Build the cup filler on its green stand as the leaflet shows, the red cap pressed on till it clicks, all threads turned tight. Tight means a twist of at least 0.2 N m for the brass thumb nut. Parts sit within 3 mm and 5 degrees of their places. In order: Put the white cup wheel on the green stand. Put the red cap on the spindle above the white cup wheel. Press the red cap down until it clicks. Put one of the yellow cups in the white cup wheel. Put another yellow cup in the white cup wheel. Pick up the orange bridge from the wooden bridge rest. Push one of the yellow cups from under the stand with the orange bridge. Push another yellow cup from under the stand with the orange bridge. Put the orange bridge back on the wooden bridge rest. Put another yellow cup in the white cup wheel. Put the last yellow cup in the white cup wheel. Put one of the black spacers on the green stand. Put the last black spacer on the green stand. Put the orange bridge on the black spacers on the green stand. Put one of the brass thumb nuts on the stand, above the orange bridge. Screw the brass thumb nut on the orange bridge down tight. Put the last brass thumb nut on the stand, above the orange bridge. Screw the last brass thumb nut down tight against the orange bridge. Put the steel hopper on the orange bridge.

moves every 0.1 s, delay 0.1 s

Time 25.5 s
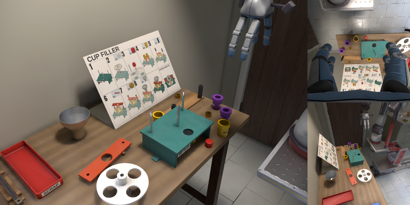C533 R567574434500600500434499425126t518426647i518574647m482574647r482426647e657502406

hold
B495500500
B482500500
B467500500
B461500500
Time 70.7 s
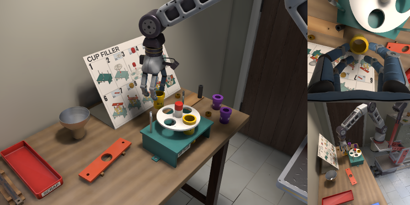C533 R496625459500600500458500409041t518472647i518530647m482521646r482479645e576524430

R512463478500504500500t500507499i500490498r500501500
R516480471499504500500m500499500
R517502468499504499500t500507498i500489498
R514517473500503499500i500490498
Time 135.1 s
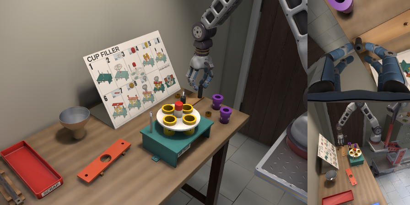C533 R546651514500600500408500461028t518478647i518522646m482522646r482478646e588519465

hold
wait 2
Rt500504500i500497500m500497500r500503500
Rt500505500i500494500m500493500r500507500
Rt500505500i500490500m500490500r500510500
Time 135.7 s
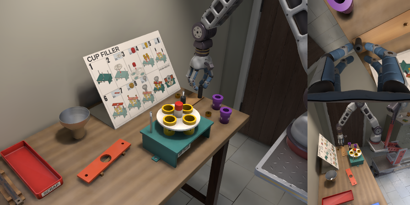C533 R546651514500600500408500461024t518480647i518521646m482520646r482480646e588519465

Rt500505500i500495500m500495500r500505500
Rt500505500i500495500m500495500r500505500
Rt500507497i500492497m500493497r500507497
Rt500513494i500481491m500483492r500517492
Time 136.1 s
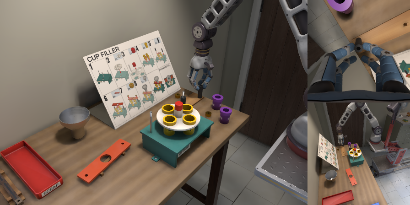C533 R546651514500600500408500461016t518485647i518516647m482513646r482487646e588519465

Rt500517491i500474486m500479488r500521488
R500496500i500475487m500484491r500516491
R500488500t500518492i500474488m500483492r500517492
R500476500500499500500r500517492
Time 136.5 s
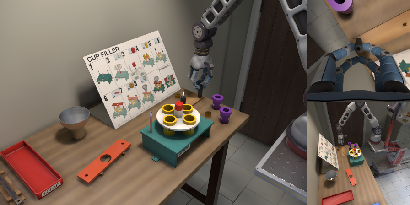C533 R546650514500600500408500461013t518486646i518514646m482505643r482495643e588519465

R500465500500495500500
R497457496500492500500
R494451491500490500500
R489450484500488500500
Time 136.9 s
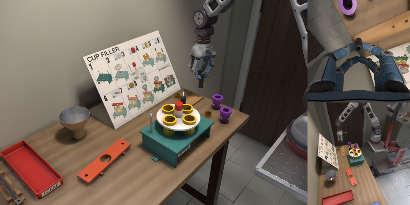C533 R545635513500600500411500454013t518486646i518515646m482505643r482495643e593514459

R484453476500487500500
R478460468500487500500
R474468462500487500500
R472478458499488499500
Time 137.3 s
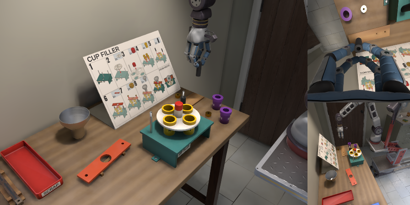C533 R538617502499600500421500439013t518486646i518515646m482505643r482495643e598507447

R471485456499489499500
R470489454499489500500
R469491453500489501500
R468493453500490500500
